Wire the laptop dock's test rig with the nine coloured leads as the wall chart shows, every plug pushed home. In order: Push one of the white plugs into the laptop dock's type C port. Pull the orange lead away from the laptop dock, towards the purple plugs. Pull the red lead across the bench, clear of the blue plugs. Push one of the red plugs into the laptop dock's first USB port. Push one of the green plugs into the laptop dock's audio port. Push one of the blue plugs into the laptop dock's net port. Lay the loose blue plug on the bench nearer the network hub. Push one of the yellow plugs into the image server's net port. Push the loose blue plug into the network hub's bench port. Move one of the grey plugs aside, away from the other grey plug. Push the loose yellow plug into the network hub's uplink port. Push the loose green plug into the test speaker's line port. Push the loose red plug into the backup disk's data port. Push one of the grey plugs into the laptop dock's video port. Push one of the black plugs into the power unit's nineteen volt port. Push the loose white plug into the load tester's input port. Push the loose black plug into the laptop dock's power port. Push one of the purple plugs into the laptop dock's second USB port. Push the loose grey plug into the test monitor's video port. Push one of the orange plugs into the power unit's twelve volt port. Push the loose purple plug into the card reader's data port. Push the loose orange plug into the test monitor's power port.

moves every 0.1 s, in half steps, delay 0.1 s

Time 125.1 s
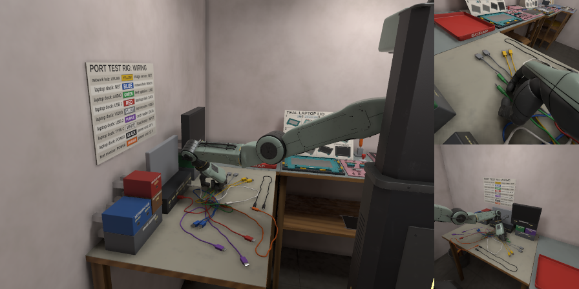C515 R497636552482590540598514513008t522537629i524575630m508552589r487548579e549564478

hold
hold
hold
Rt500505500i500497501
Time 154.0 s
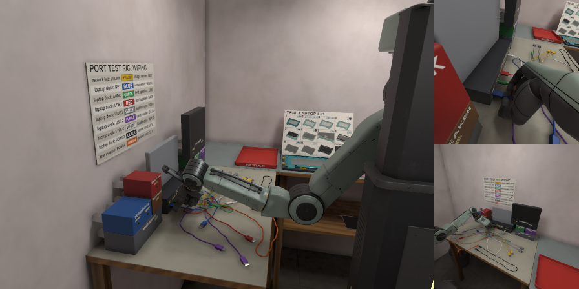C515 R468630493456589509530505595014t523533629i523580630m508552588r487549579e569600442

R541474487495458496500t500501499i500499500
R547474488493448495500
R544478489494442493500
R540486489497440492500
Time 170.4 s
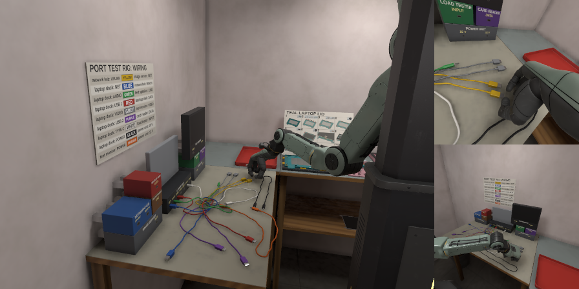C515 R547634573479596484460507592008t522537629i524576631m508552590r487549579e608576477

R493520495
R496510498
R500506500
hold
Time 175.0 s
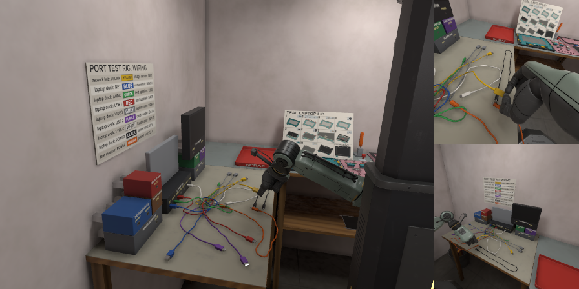C515 R544619495462591517552506585000t523543629i525566630m508554575r486552567e632588430

R469522421499530502500
R462532418499528502500
R458542421497526501500
R461548430498522499500
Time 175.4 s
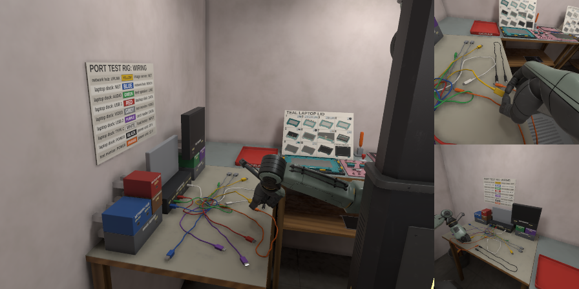C515 R536627476466590527571506570000t523543629i525566630m508554575r486552567e623588432

R467548446496516498500
R476542459496510500500
R486532472497506501500
R492522483
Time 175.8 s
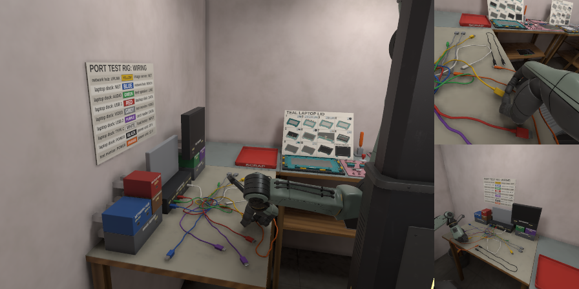C515 R531635468468590529576506564000t523542629i525566630m508554575r486552567e615588431

R495512491498500499500t501509496i501493497
R498506495498500499500t500506497i500496498
Rt500504498i500497499
Rt501505497
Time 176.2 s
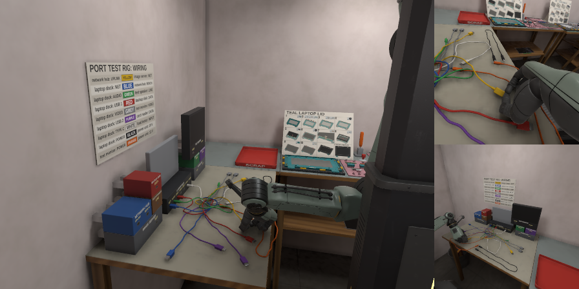C515 R531636468468590528576507564000t523543629i525566630m508554575r486552567e614588431

R500502500t501506497i501495498
Rt500504498i500497499
Rt500501500i500499500
Rt500499500i500501500
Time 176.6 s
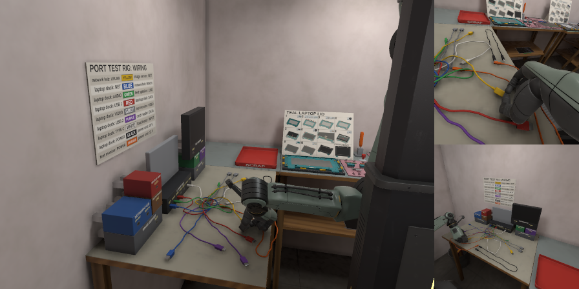C515 R531636468468590528576507564000t523542629i525566630m508554575r486552567e614588431

hold
Rt500498500i500502500
Rt500498500
Rt500495500i499505500
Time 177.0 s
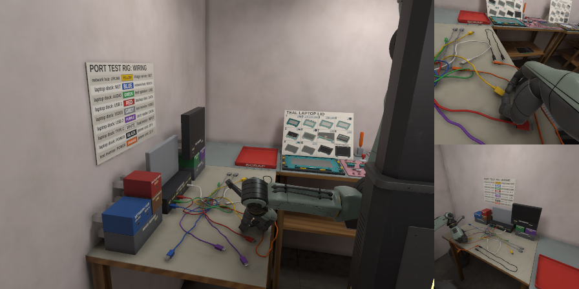C515 R531637467468591528576507564002t523540629i525569630m508554575r486552567e614588431

Rt500493500i499508500m500499506r500498505
Rt499496500i499507500m500499507r501497508
Rt499500500i499503500m500501508r501497508
Rm500500507r500499506
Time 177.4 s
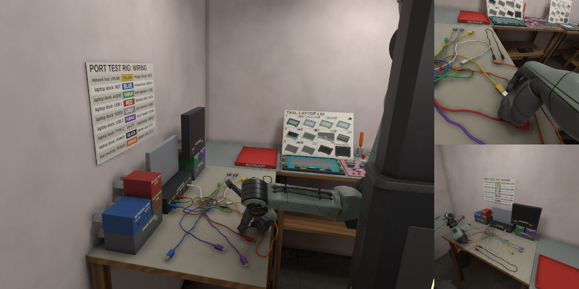C515 R531637468468591528576507564010t522536629i523576630m508553583r487549575e614588431

Rt500502500i500499500m500499506r500500504
R502496501500498500500m499499504r500500503
R502488501500494500500
R498480504500482500500m500500501
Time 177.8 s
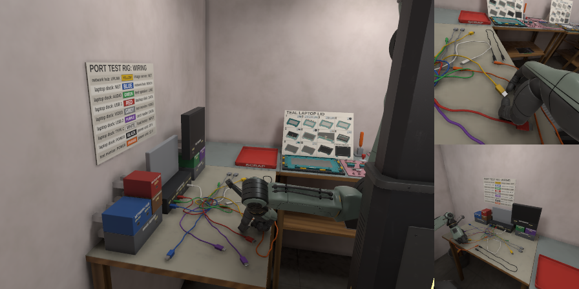C515 R531635468468591527575507566008t522537629i524575630m508552589r487548579e615588431

R494474508500462500500
R493474510497448501500
R493478510497442501500
R493482512499440502500
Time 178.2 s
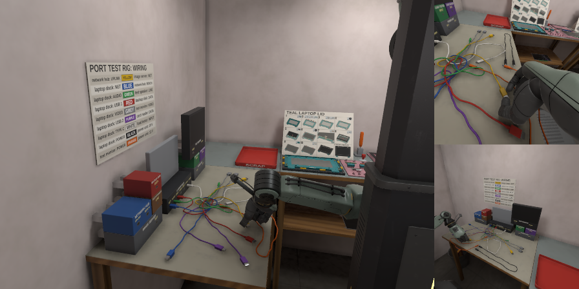C515 R529630469460591510542508590007t522538629i524575630m508552589r487548579e626589432

R493484512499438502500
R493486512499440502500
R493488512499440502500
R493490510500442500500
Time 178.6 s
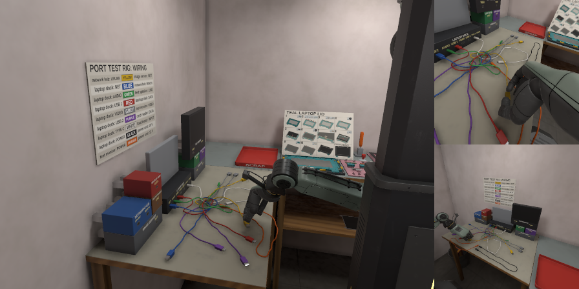C515 R527627471459591492502509600007t522538629i524575630m508552589r487548579e637588430

R493492510502448501500
R493494510501452503500
R494496508499452502500
R494494508499452502500
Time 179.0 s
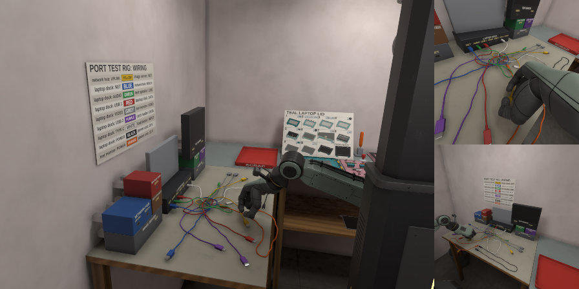C515 R526626472466591477464509593007t522538629i524575630m508552589r487548579e639588427

R493494510499452502500
R493496510499450502500
R492496509500448500500
R491498511500446500500
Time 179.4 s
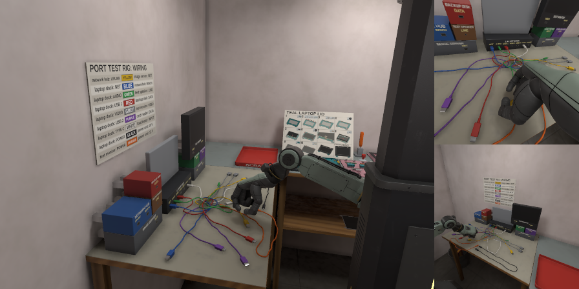C515 R525625473476591466432510572007t522538629i524575630m508552589r487548579e633588428

R491498511500444500500
R493498512500442500500
R491498511499440502500
R491500511499440502500
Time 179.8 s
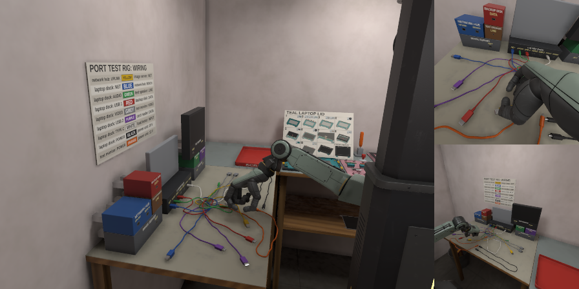C515 R523625476495591458405508530007t522538629i524575630m508552589r487548579e621588437

R492502509500440500500
R492504509498438499500
R492504509498438499500
R491506511498440499500
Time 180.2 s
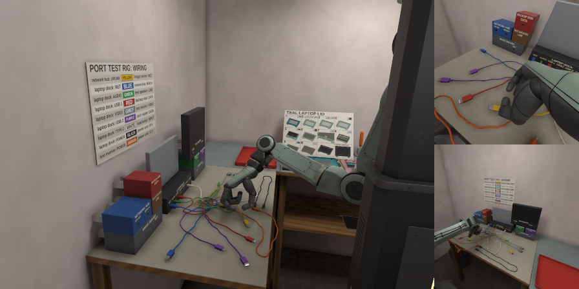C515 R523625477512591459401508489007t522538629i524575630m508552589r487548579e608585450

R492510509497440501500
R493514506499450502500
R497516503500462500500
R499512502500476500500
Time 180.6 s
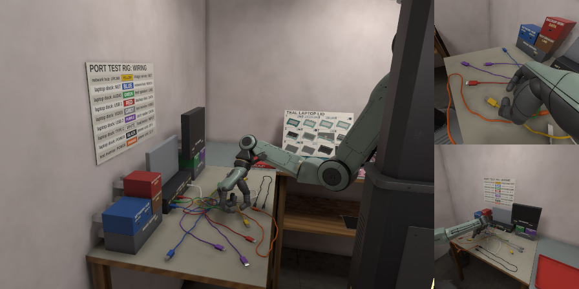C515 R522629479527590466413507451007t522538629i524575630m508552589r487548579e596579460

R500510500500490500500
hold
hold
hold
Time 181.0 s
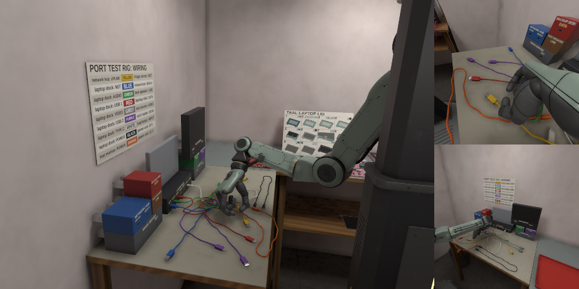C515 R522630479527590467415507449007t522538629i524575630m508552589r487548579e594578461

R509508500500508500500
R515514500500514500500
R522520501502516501500
R522522501502516501500
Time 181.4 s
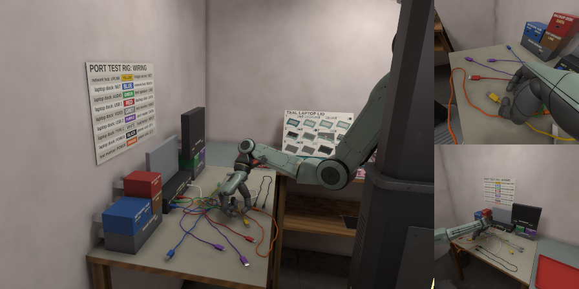C515 R525632479524590465410507456007t522538629i524575630m508552589r487548579e599581458

R521522498500512500500
R516520498500508500500
R511514500
R507506499
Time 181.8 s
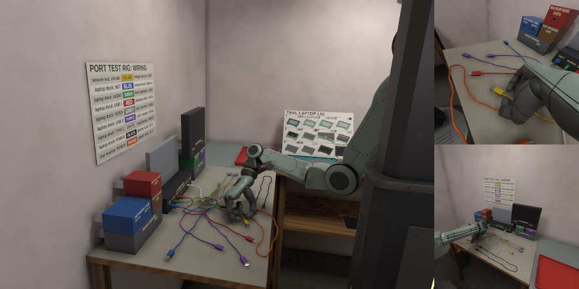C515 R528637479522590463408507462007t522538629i524575630m508552589r487548579e603583456

R503502499
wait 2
Rt500502500i500497501
Rt500504500i501496501
Ri501495501
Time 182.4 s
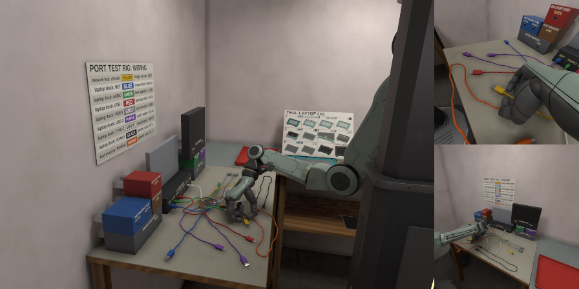C515 R528637479522591463408507462006t522539629i524574631m508552589r487548579e603583455

Rt500503500i501495500
Rt500503500i500495500
Rt500503500i500495500
Rt500504500i500495500
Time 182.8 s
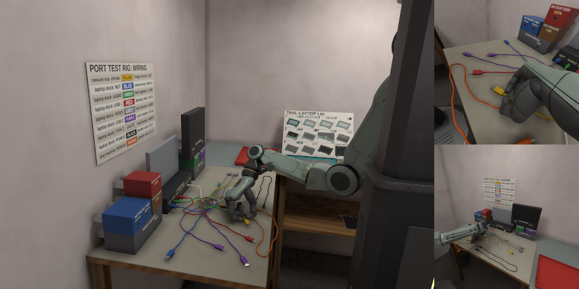C515 R528637479522591463408507462000t522543629i525567631m508552589r487548579e603583455

Rt500504500i501495500
Rt500505500i500500499
Rt500503498i500497498
Rt501504497i501495497m500500498r500500498
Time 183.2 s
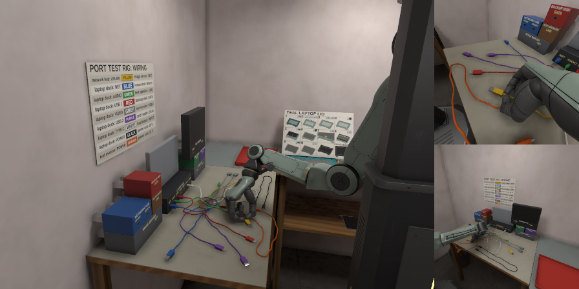C515 R529637479522590464408507462000t522545630i525566631m508552589r487548579e603583455

Rm500500497r500500497
R500500500t500504498m500500496r500500497
Rm500500496r500500497
Rm500500496r500500497
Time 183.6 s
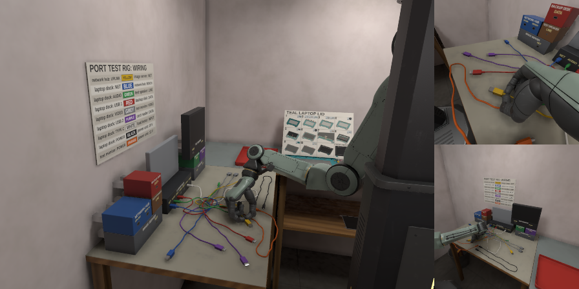C515 R528637479522590463408507462000t523545629i525564631m508552585r487548576e603583455

Rm500500496r500500497
R500498500r500501497
R500492500m500501497
R500484500
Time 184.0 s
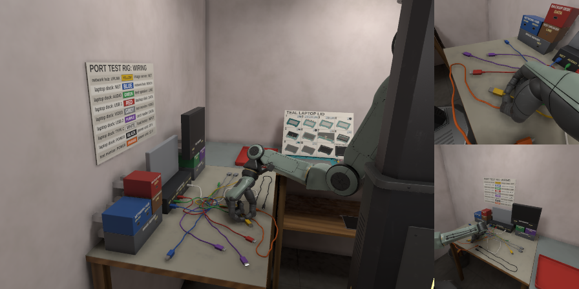C515 R528636479522591464408507462000t522545629i525564631m508553580r487549572e603583455

R500478500r500501498
R500474500
R500472500
R500476500
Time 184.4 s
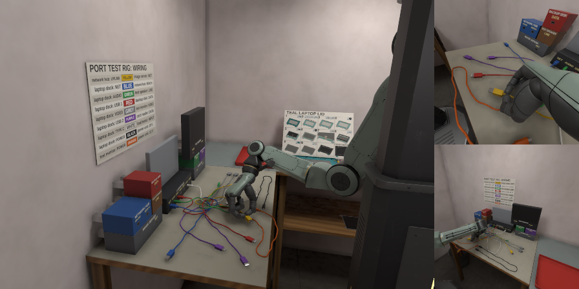C515 R528631479522591464408507462000t522545629i525564631m508553579r487550570e603583455

R500482500
R500488500
hold
hold
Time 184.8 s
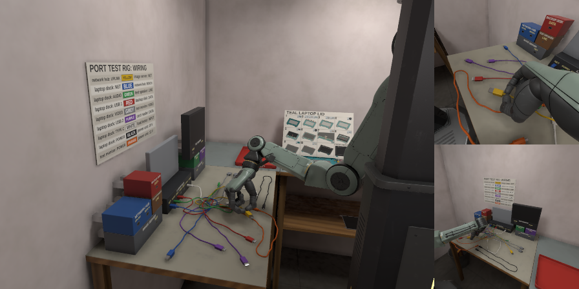C515 R528628479522591464408507462000t522545629i525564631m508553579r487550570e603583455

hold
R495494498500506500500
R489488495500512500500
R477484492500528500500
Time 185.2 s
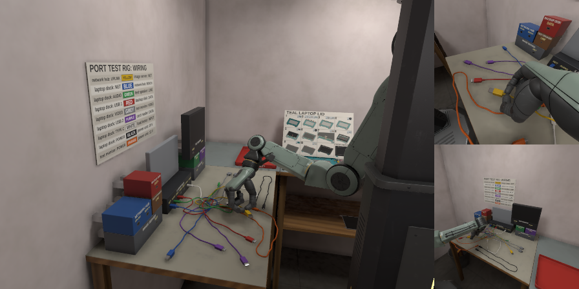C515 R526626478519590462405507469000t522545629i525564631m508553579r487550570e604583455

R464482488498548499500
R457484483498558499500
R455484483500560500500r500500501
R452488481499560502500m500500501
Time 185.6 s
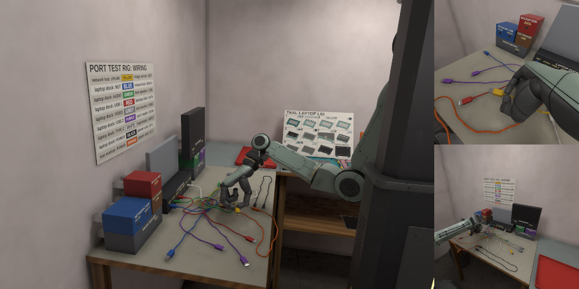C515 R517623475505590457400508506000t522545629i525564631m508553579r487550570e609586447

R449492482499562502500m500500502r500500502
R451494483499560502500
R451494483499558502500m500499502r500499502
R453498484500556500500m500499502
